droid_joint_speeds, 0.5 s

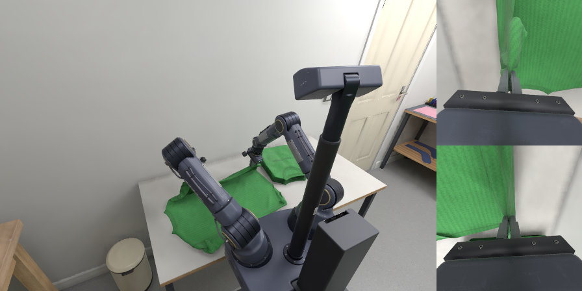R joints -17 58 -29 82 9 28 -101, 613 -198 96, 27 0 -96, 96 9 27, 4. L joints 15 40 16 92 -44 44 -66, 555 249 163, 20 0 -98, -98 2 -20, 4. Torso joints 589. Base. Camera -369 475 1016, 77 -34 -55, -41 -91 -1

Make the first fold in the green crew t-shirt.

[0.01, -0.05, 0.04, 0.27, 0.00, -0.34, -0.03, 0.97, -0.04, -0.12, -0.14, 0.42, -0.23, -0.38, 0.20, 1.00, 0.000, 0.000, 0.000, 0.000]
